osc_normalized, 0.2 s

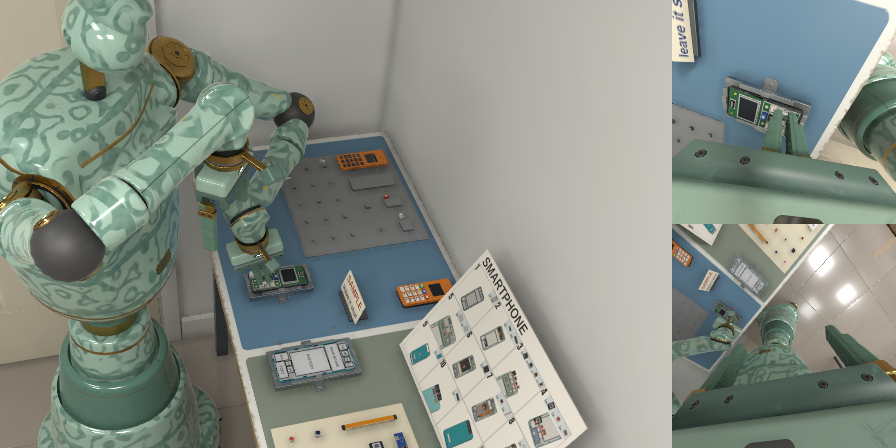R 348 -138 510, 0 0 -100, 0 -100 0, 110. L 301 152 58, 13 15 -98, -79 -59 -19, 7. Base. Camera 761 -1052 1465, -18 70 -69, 95 31 7

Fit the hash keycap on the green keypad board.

[0.000, 0.000, 0.000, 0.000, 0.000, 0.000, -1.00, -0.045, -0.007, -0.012, 0.000, 0.000, 0.000, 0.87, 0.000, 0.000, 0.000]
